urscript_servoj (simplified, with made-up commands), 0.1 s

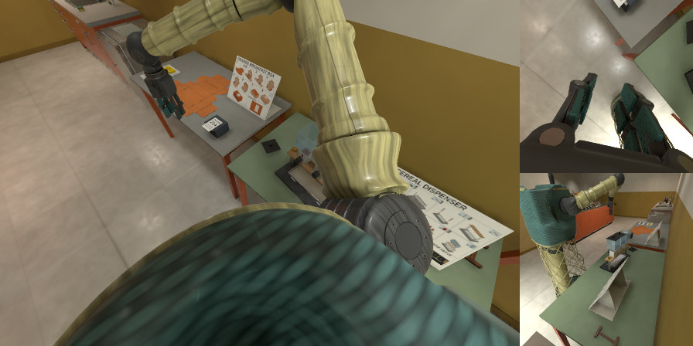R joints 118 26 54 90 -64 -68 -81, 816 -88 1170, 1 0 -100, -74 -67 -1, 40. Torso joints 810. Base. Head -34 57. Camera 108 -40 1644, 45 -30 -84, -56 -83 0
servoj([2.0540, 0.4497, 0.9372, 1.5787, -1.1200, -1.1943, -1.4068])
rq_move(165)
set_torso([0.810])
set_base([0.000, 0.000, 0.0000])
set_head([-0.5989, 0.9991])

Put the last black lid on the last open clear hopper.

servoj([2.0558, 0.4510, 0.9369, 1.5821, -1.1208, -1.1935, -1.4049])
set_base([0.046, 0.000, -0.0003])
set_head([-0.5971, 0.9989])
